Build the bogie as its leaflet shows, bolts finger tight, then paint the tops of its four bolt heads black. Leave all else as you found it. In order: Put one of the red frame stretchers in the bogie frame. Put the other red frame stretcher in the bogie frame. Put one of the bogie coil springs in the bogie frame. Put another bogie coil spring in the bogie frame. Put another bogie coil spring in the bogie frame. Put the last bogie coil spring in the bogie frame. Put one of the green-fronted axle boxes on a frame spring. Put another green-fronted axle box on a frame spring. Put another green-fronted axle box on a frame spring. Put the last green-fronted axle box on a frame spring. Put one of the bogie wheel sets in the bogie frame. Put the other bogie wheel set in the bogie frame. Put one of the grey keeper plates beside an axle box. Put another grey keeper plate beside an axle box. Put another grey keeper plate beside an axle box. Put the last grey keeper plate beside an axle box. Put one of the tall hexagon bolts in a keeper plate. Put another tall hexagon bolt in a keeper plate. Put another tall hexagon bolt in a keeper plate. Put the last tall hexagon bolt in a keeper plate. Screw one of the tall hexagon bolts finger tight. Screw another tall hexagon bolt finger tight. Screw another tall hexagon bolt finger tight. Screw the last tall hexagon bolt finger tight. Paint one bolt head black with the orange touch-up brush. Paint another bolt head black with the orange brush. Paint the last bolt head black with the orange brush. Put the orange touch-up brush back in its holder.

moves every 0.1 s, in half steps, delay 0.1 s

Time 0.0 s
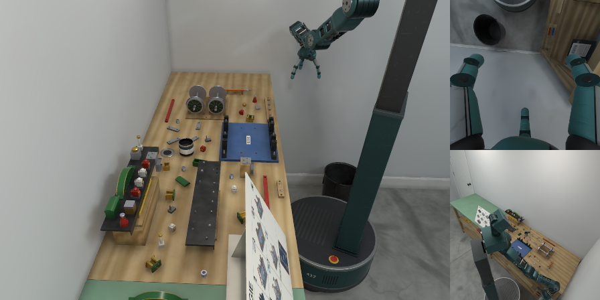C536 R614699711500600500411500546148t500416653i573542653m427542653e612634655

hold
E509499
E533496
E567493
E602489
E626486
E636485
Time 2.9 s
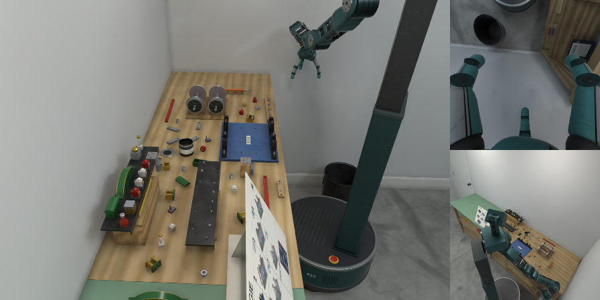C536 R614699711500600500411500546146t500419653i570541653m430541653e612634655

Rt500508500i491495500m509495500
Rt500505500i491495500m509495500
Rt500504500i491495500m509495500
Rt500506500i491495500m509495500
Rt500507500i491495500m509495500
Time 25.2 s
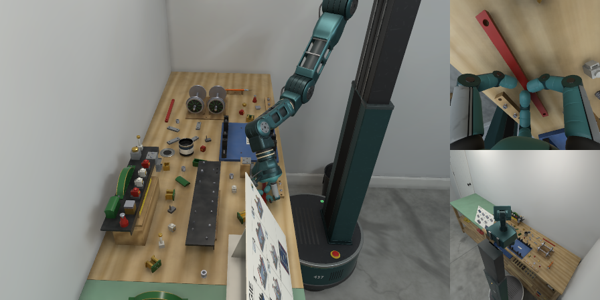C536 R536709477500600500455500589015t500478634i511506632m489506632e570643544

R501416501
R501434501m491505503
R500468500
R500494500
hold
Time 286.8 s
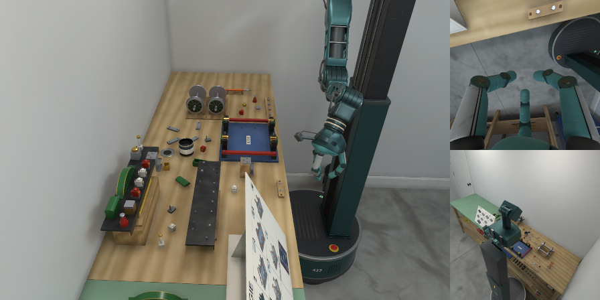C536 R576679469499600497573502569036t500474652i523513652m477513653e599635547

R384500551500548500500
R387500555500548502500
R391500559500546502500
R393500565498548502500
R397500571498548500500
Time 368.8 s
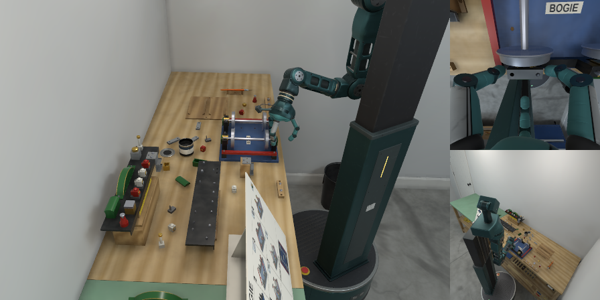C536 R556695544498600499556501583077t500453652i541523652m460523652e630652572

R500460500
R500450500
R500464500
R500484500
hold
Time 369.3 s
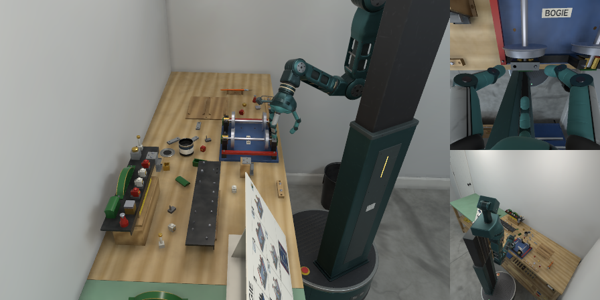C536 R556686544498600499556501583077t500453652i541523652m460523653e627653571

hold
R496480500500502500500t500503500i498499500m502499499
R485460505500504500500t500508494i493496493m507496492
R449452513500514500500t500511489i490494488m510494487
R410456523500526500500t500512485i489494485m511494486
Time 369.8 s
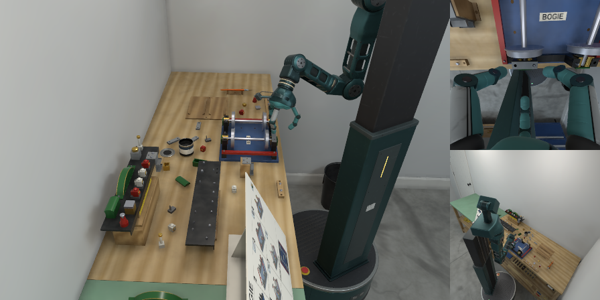C536 R554681545498600499558502582065t500459649i536521649m465520648e625653571

R386462528501532498500t500510491i495497495m504497496
R384466529501530498500t500502501i499499502m501499502
R384468529500528500500t500495505i499500498m501500498
R384466529500526500500t500498499i498499496m502499496
R385466530500524500500t500503495
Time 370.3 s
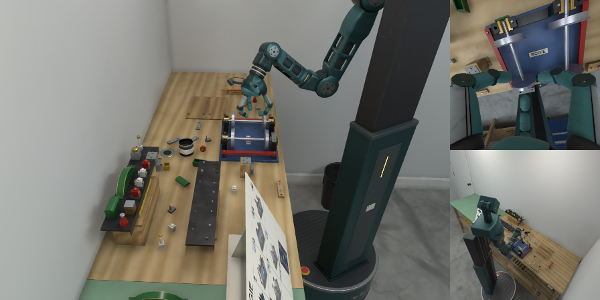C536 R526672552499600500577501564049t500465642i528516639m472516639e599649568

R385466530500522500500t500505495i498499499m502499499
R385468530501522503500t500502497i498499498m502499498
R384466529501520503500t500502498i496498497m504497497
R385466530500520500500t500501500i499500500m501500500
R385466530500518500500t500499501i498499500m502499500
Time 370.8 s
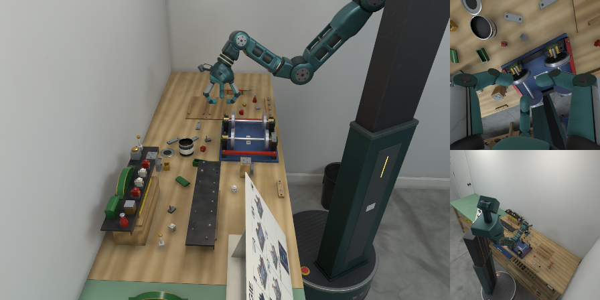C536 R496663560500600500588500548040t500470636i524514635m476514635e574636569

R384468529501518503500t500500501i501501502m498501502
R389468527501518503500m499501501
R410474523501514503500
R437482515501508503500
R469492507499504502500
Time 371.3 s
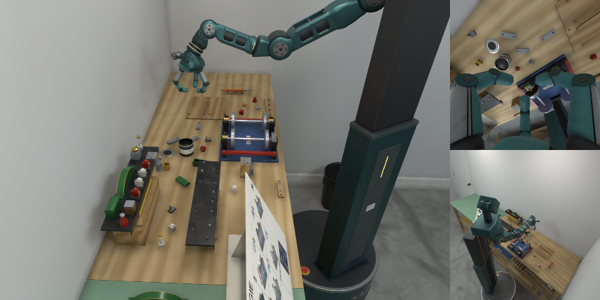C536 R470656567501600500594499535042t500470637i525514637m475514637e552612572

R488496502
hold
hold
hold
R500506500
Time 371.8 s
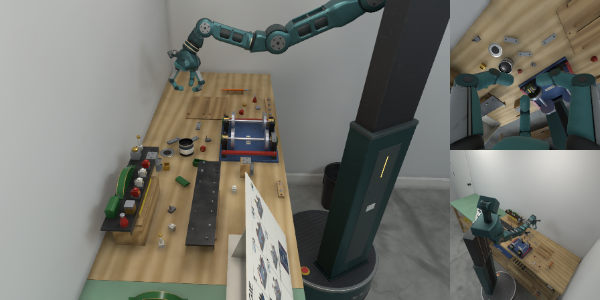C536 R467655567500600500594500534042t500470637i525514637m475514637e549607572

R500516500e501518498
R502530501e500532500
R502540501e501542498
R500548500e501542498
R500554500e501544498
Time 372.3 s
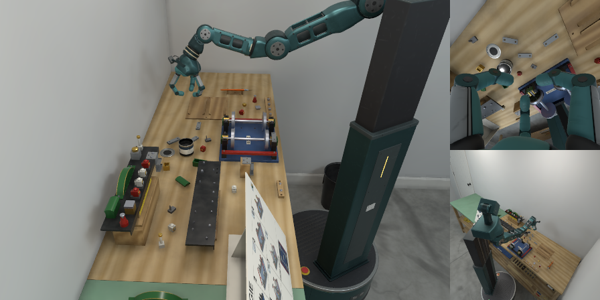C536 R467662567500600500594500534042t500470637i525514637m475514637e549612572

R500548500e501544498
R500542500e500544500
R500540500e500544500
R500544500e501544498
R500544500e501544498
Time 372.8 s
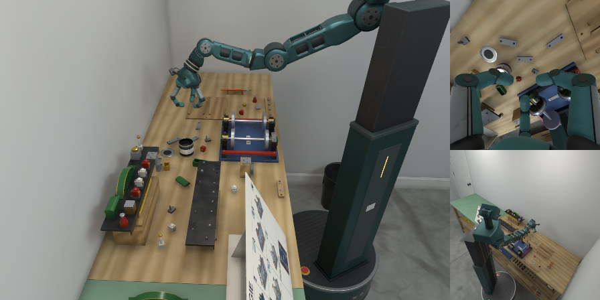C536 R467674567500600500594500534042t500470637i525514637m475514637e549624572

R500542500e500544500
R500542500e500546500
R500546500e500548500
R502548501e500548500
R502544501e501546498
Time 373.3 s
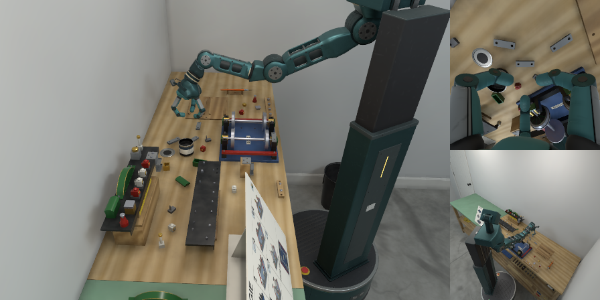C536 R467686567500600500594500534042t500470637i525514637m475514637e549635572

R500542500e500544500
R500544500e500544500
R500544500e500544500
R500542500e500544500
R500538500e500544500
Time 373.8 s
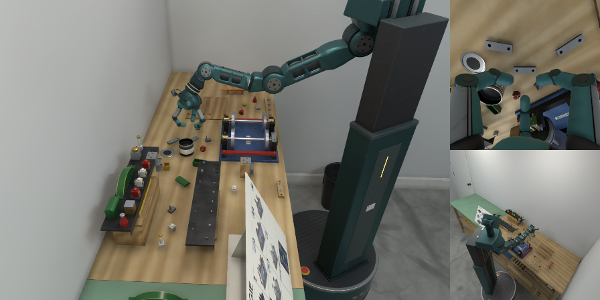C536 R467697567500600500594500534042t500470637i525514637m475514637e549647572

R500528500e498538499
R500516500
R500504500
hold
hold
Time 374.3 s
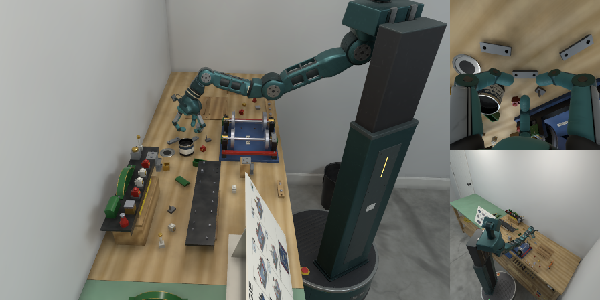C536 R467702567500600500594500534042t500470637i525514637m475514637e549654572

hold
hold
hold
R502500501502500501500
hold
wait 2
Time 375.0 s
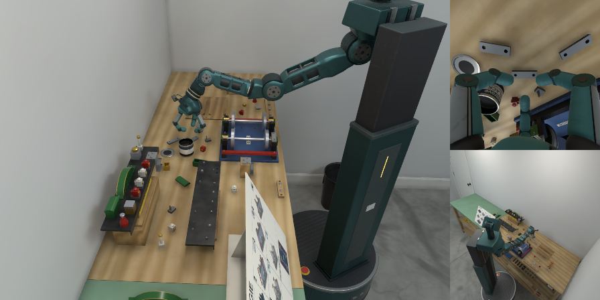C536 R467702567500600500594500534042t500470637i525514637m475514637e549654572

R500520500
R500538500
R500548500
R498544499498500499500
R500540500
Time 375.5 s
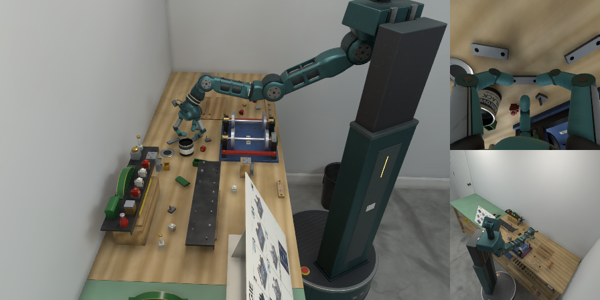C536 R467710567500600500594500534042t500470637i525514637m475514637e550655572

R500532500
R500524500
R500516500
hold
hold
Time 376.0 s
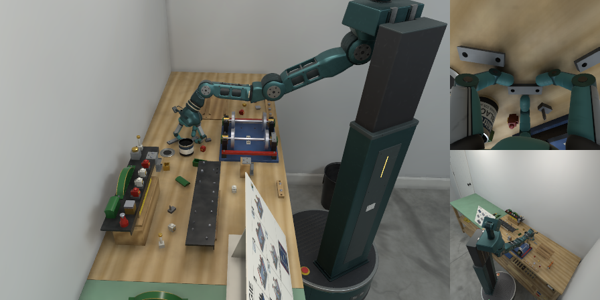C536 R467715567500600500594500534041t500471637i525514636m475514636e549655572

hold
Rt500506500i496498500m504498500
hold
Ri496498500m504498500
Rt500503500i496498500m504498500
Ri496498500m504498500
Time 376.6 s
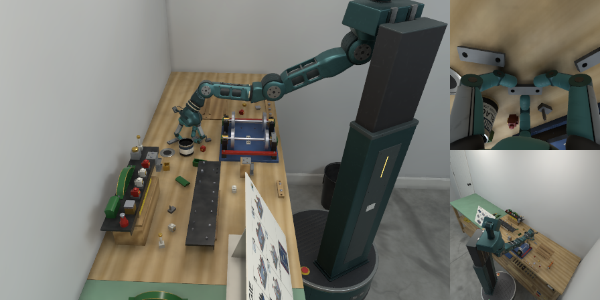C536 R467715567500600500594500534032t500476636i521512636m479512636e550655572

Rt500503500i496498500m504498500
Rt500503500i496498500m504498500
Rt500503500i501500500m499500500
Rt500504500
Rt500504500
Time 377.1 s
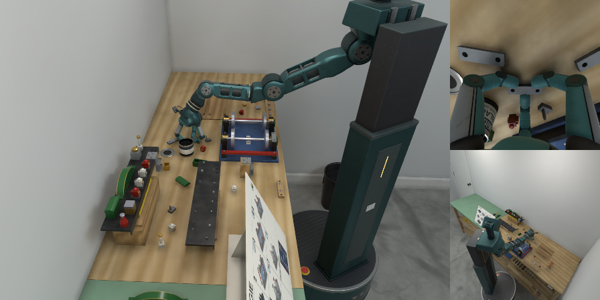C536 R467715567500600500594500534025t500480636i518511636m481511636e549655572

Rt500499500i498499500m502499500
Rt500500499i495497498m505497498
Rt500502498i493496496m508496496
Ri494497497
hold
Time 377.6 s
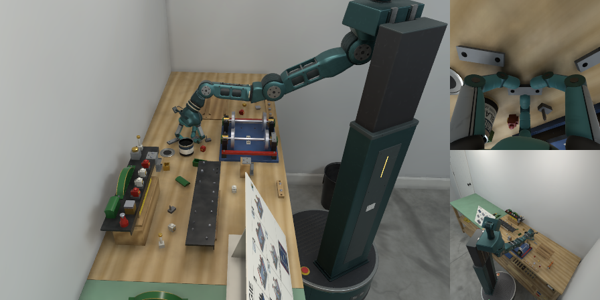C536 R467716567500600500594500534022t500482635i516509635m481511636e550655572

Rm507496497
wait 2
R500496500
R500488500
R500480500
R500478500
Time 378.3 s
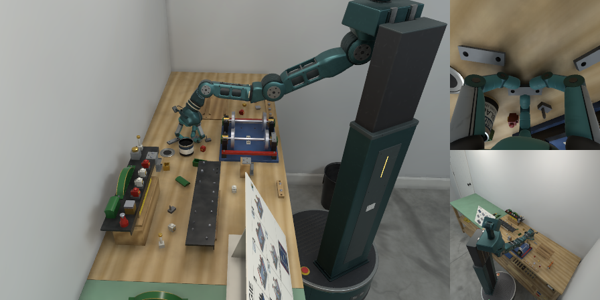C536 R467714567500600500594500534022t500482635i515509635m481511636e550655572

hold
R500494500
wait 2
R500496500
R502486501e500490500
R502472501e500474500
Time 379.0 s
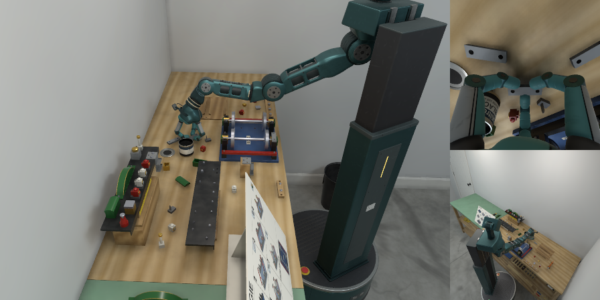C536 R467712567500600500594500534022t500482635i515509635m481511636e550655572

R500458500e500458500
R500448500e500454500
R500442500e500454500
R502448501e500456500
R502454501e500454500
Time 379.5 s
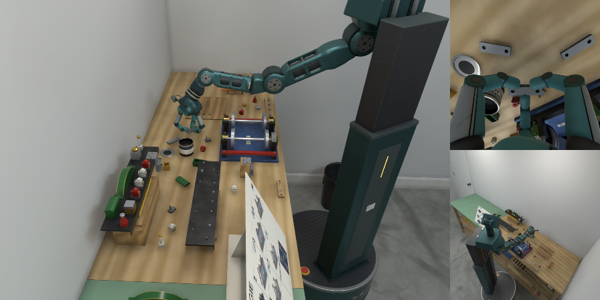C536 R467701567500600500594500534022t500482635i515509635m481511636e550646572

R500454500e500454500
R500454500e500454500
R500454500e500454500
R500456500e500454500
R500456500e500456500
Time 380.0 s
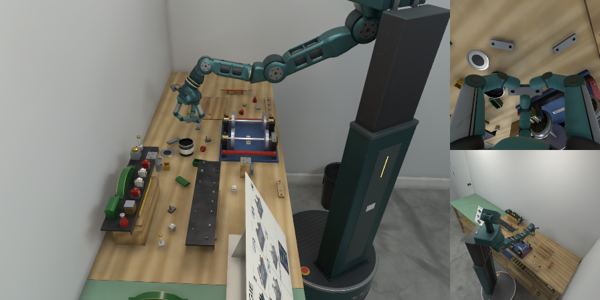C536 R467689567500600500594500534022t500482635i515509635m481511636e550634572

R502458501e500458500
R502458501e500456500
R500466500e500454500
R500478500e500466500
hold
